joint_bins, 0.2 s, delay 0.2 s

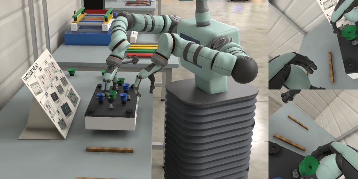R joints 112 20 -89 70 -112 58 -153, 561 149 170, 0 0 -100, 77 63 0, 34, tips 13 16 105, 20 62 105, 5 62 105. L joints 62 86 -34 128 100 -103 99, 471 290 218, 0 0 -100, -99 -17 0, 43, tips 13 -11 104, 20 -67 105, 5 -67 105. Torso joints 217. Base. Camera 1005 1497 750, -35 -86 -37, -93 38 0

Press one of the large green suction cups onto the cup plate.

126 127 127 128 126 126 130 96 128 128 128 128 128 128 128 128 128 128 128 128 128 128 128 128 136 128 128 128 128 128 128 128 128 128 128 128 128 128
